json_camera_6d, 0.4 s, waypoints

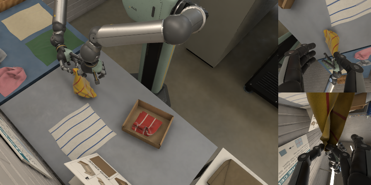R -353 -119 1201, 50 77 -40, 86 -39 32, 0, tips 0 -8 146, 23 78 145, 0 8 147, -23 87 141. L -227 -91 1089, -17 27 95, -95 22 -23, 49, tips 0 34 145, 23 -33 147, 0 -33 147, -23 -33 147. Base. Camera 1202, 8 -50 -86
{"right": {"position": [-0.353, -0.119, 1.201], "rotation": [-0.085, 0.504, 0.859, 0.863, -0.394, 0.317], "gripper": 0.000, "thumb": [0.000, -0.008, 0.146], "index": [0.023, 0.078, 0.145], "middle": [0.000, 0.008, 0.147], "ring": [-0.023, 0.087, 0.141]}, "left": {"position": [-0.227, -0.091, 1.089], "rotation": [0.271, 0.938, -0.218, -0.948, 0.221, -0.230], "gripper": 0.049, "thumb": [0.000, 0.034, 0.145], "index": [0.023, -0.033, 0.147], "middle": [0.000, -0.033, 0.147], "ring": [-0.023, -0.033, 0.147]}, "base": [0.000, 0.000, 0.000]}

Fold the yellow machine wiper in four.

{"right": {"position": [-0.362, -0.142, 1.185], "rotation": [-0.109, 0.474, 0.874, 0.845, -0.418, 0.333], "gripper": 0.000, "thumb": [0.000, 0.011, 0.136], "index": [0.023, 0.078, 0.145], "middle": [0.000, -0.019, 0.133], "ring": [-0.023, 0.089, 0.140]}, "left": {"position": [-0.217, -0.082, 1.087], "rotation": [0.332, 0.943, -0.036, -0.904, 0.307, -0.298], "gripper": 0.050, "thumb": [0.000, 0.034, 0.145], "index": [0.023, -0.033, 0.147], "middle": [0.000, -0.033, 0.147], "ring": [-0.023, -0.033, 0.147]}, "base": [0.000, 0.000, 0.000]}
